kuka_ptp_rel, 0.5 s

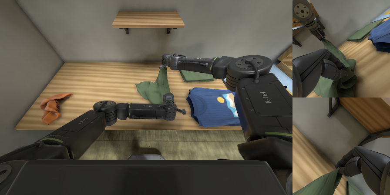R joints 90 25 -117 67 25 -27 90, 744 -126 192, 42 7 -91, 89 16 42, 0, tips 8 35 104, 19 40 105, 4 48 106, -11 38 102, -24 40 92. L joints 52 -1 -93 86 -5 -77 96, 488 -162 82, 33 -17 -93, -94 7 -34, 0, tips 13 -31 105, 18 -42 105, 2 -41 105, -10 -38 102, -23 -40 91. Torso joints 782. Base. Head 0 55. Camera 127 -1 641, 57 0 -82, 0 -100 0

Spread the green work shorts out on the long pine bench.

R: PTP_REL {A1 -0.16, A2 -0.02, A3 0.07, A4 -0.09, A5 -0.19, A6 0.02, A7 0.09}
L: PTP_REL {A1 0.90, A2 1.50, A3 2.53, A4 3.82, A5 2.45, A6 -0.85, A7 -2.66}
SET_torso({t1 1.0})
